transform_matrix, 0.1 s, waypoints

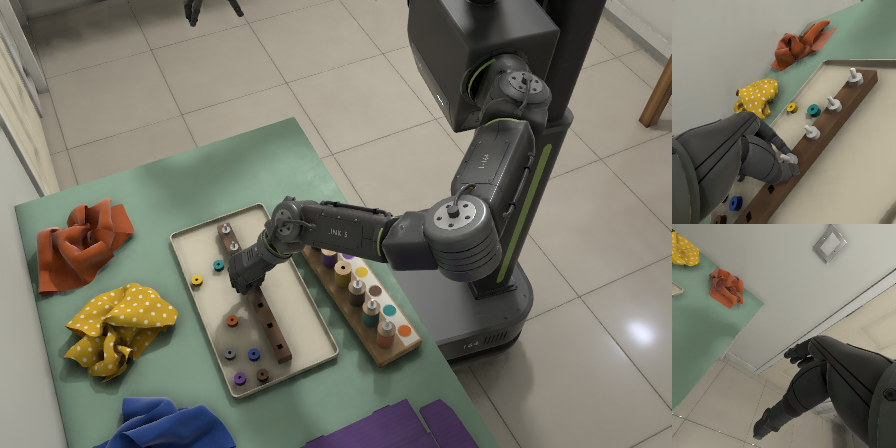R 494 -282 248, 0 0 -100, 100 0 0, 81, tips 13 -10 103, 18 89 104, 3 90 105, -11 90 102, -24 88 86. L 556 238 36, 0 0 -100, -100 8 0, 6, tips 12 -26 105, 13 -52 106, 6 -37 62, -8 -34 56, -18 -33 50. Base. Camera 594 910 1065, -18 -58 -79, -96 29 0
right matrix: 0.000 1.000 -0.002 0.494 1.000 0.000 0.000 -0.282 0.000 -0.002 -1.000 0.248; gripper: 0.081; thumb: 0.013 -0.010 0.103; index: 0.018 0.089 0.104; middle: 0.003 0.090 0.105; ring: -0.011 0.090 0.102; little: -0.024 0.088 0.086
left matrix: -0.084 -0.996 -0.002 0.556 -0.996 0.084 -0.001 0.238 0.001 0.002 -1.000 0.036; gripper: 0.006; thumb: 0.012 -0.026 0.105; index: 0.013 -0.052 0.106; middle: 0.006 -0.037 0.062; ring: -0.008 -0.034 0.056; little: -0.018 -0.033 0.050
base: 0.000 0.000 0.000

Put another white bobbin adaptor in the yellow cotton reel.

right matrix: 0.000 1.000 -0.001 0.493 1.000 0.000 0.000 -0.281 0.000 -0.001 -1.000 0.248
left matrix: -0.084 -0.996 -0.003 0.556 -0.996 0.084 -0.001 0.237 0.001 0.003 -1.000 0.041; gripper: 0.000; thumb: 0.015 -0.043 0.099; index: 0.015 -0.038 0.100; middle: 0.006 -0.036 0.060; ring: -0.008 -0.034 0.054; little: -0.018 -0.033 0.048
